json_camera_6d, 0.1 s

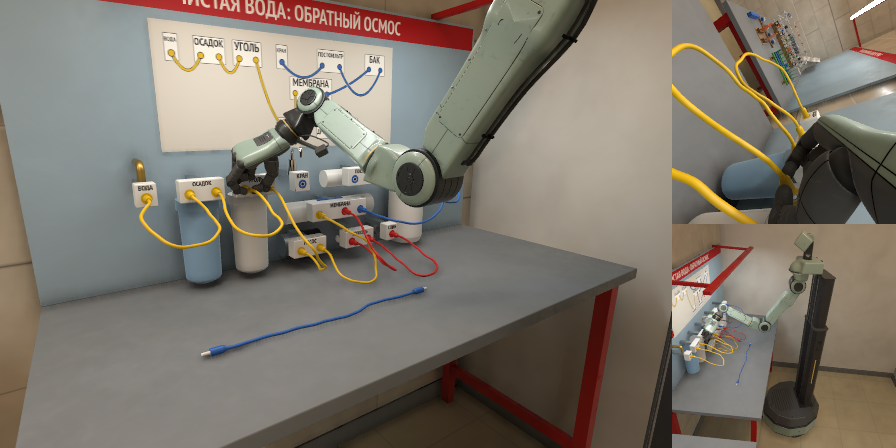R -214 -73 959, -32 76 56, -84 5 -54, 2, tips 22 40 128, 24 68 130, 8 54 76, -14 51 67. Base. Camera 396, -1 -97 -24
{"arm": {"position": [-0.214, -0.073, 0.959], "rotation": [0.439, 0.645, -0.626, -0.840, 0.048, -0.540], "gripper": 0.002, "thumb": [0.022, 0.040, 0.128], "index": [0.024, 0.068, 0.130], "middle": [0.008, 0.054, 0.076], "ring": [-0.014, 0.051, 0.067]}, "base": [0.000, 0.000, 0.000]}

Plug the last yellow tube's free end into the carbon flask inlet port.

{"arm": {"position": [-0.215, -0.072, 0.960], "rotation": [0.439, 0.644, -0.626, -0.841, 0.048, -0.540], "gripper": 0.000, "thumb": [0.027, 0.062, 0.116], "index": [0.029, 0.047, 0.115], "middle": [0.008, 0.054, 0.076], "ring": [-0.014, 0.052, 0.068]}, "base": [0.000, 0.000, 0.000]}
